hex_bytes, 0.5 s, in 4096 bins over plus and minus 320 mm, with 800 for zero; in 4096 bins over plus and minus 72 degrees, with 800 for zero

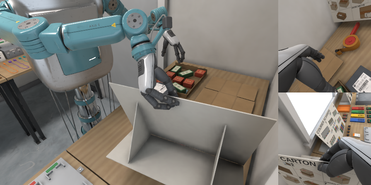R 74 280 358, 71 68 -16, -53 37 -76, 0, tips 15 40 123, 21 51 125, 3 54 124. L 145 379 853, 0 100 0, -65 0 76, 96, tips 15 12 123, 21 -106 124, 4 -106 125. Base. Camera 645, -4 57 82, 100 6 0

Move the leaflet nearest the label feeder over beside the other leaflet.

81282281A7E380B820FEA800800800800800800800800800800800800800800800000800800800800800800800800800800800800
